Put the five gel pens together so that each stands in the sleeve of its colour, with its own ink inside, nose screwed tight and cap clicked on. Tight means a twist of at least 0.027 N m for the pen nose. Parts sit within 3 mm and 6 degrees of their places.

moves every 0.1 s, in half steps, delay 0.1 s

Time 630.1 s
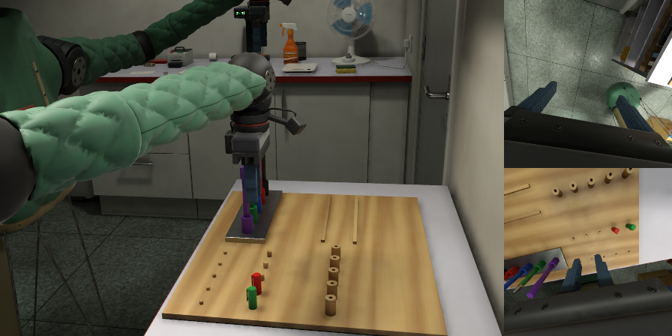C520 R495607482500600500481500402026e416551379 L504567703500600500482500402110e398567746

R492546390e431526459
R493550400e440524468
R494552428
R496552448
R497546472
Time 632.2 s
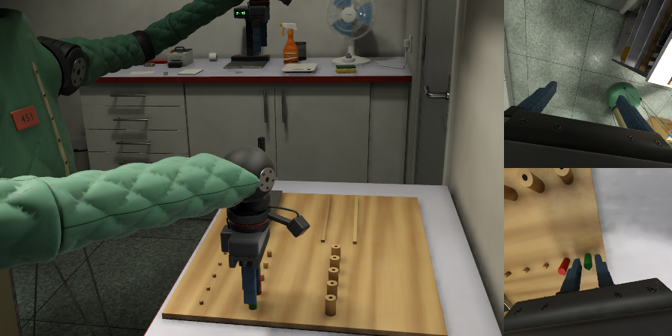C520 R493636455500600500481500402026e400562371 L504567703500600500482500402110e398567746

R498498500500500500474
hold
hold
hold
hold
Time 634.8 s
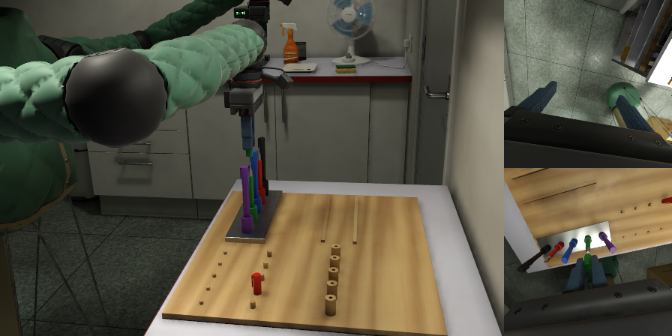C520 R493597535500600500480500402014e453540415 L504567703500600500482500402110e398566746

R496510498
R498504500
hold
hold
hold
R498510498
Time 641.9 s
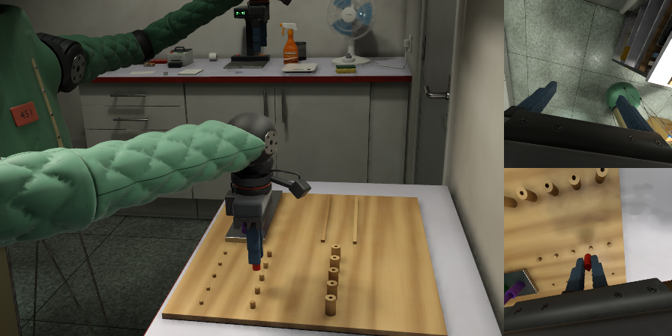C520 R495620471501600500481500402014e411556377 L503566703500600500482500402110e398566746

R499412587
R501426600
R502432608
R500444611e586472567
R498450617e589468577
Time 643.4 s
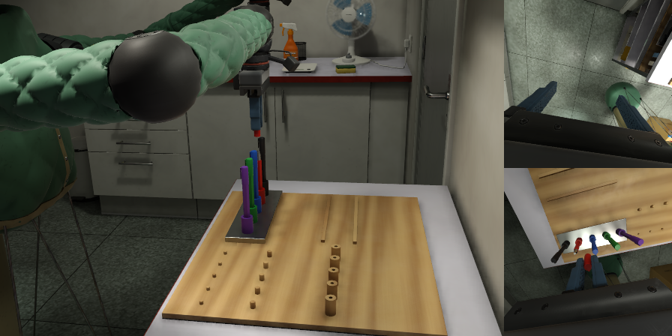C520 R498590556500600499481500402014e465537434 L504567703500600500482500402110e398566746

R500532534
R499532512
R498526500
R496518498
R496508498
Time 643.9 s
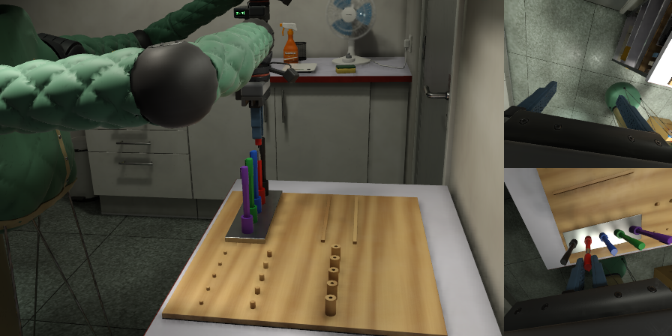C520 R498598561500600500481500402014e467541438 L504567703500600500482500402110e398566746

R498504498
R498500498
hold
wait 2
R498508498
R500520498
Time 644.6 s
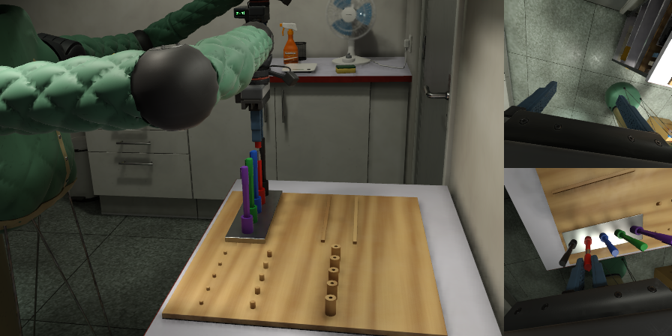C520 R498599561500600500481500402014e468542438 L504567703500600500482500402110e398566746

R500524498
R498520498
R496516498
R498514498
R498512498
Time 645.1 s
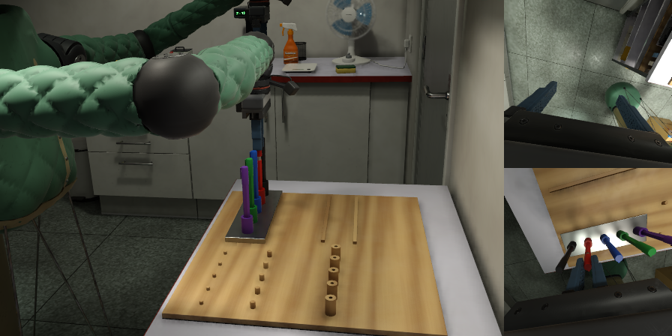C520 R498605561500600500481500402014e468545438 L504567703500600500482500402110e398566746

R498510498
R498508498
R498508498
hold
hold
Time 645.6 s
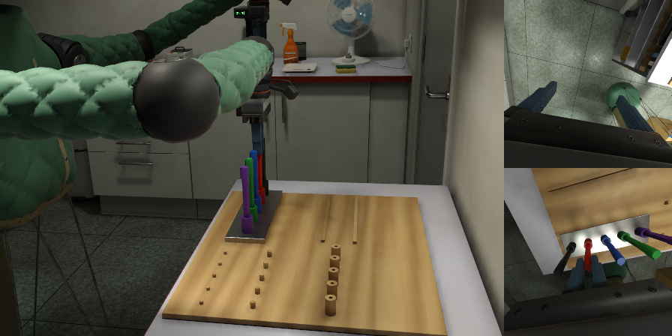C520 R498606561500600500481500402014e468546438 L504567703500600500482500402110e398566746

R498502498
R498500498500502500512
R498498498
hold
hold
hold
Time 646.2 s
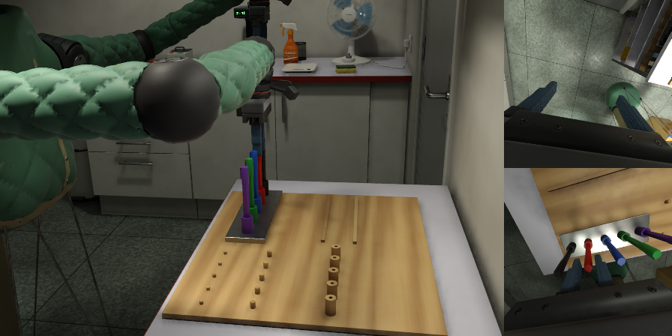C520 R498607561500600500481500402026e468546438 L504567703500600500482500402110e398566746

hold
R498468498
R496438496500500500540e498466504
R492408481500500500540
R484402460500500500540
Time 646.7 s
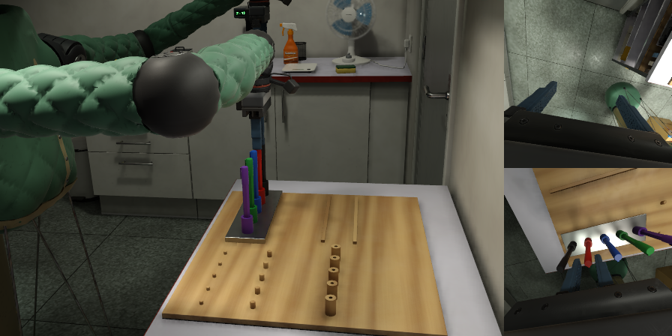C520 R498596560500600500481500402046e467539437 L504567703500600500482500402110e398566746

R475410432500500500540
R466428411500500500540
R463436397500500500540
R463442401500500500524
R471448419
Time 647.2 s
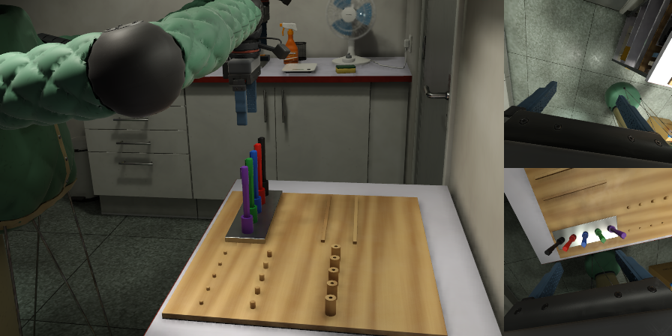C520 R491579541501600500481500402106e454532418 L504566703500600500482500402110e398566746

R478458442
R486472467
R492486483
hold
R497496494
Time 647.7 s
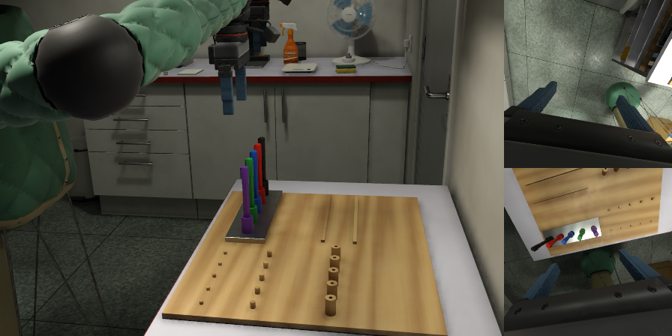C520 R487572530501600500481500402110e448530411 L504567704500600500482500402110e398566746

hold
hold
R496498498
hold
hold
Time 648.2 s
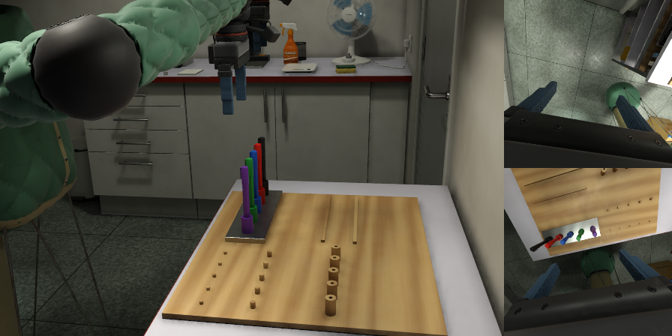C520 R487572530501600500480500402110e448530410 L504567703500600500482500402110e398566746

hold
hold
hold
hold
hold
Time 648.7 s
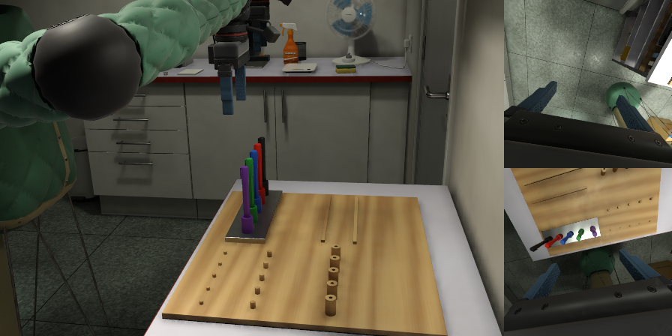C520 R487572530501600500481500402110e448530410 L504567703500600500482500402110e398566746

done
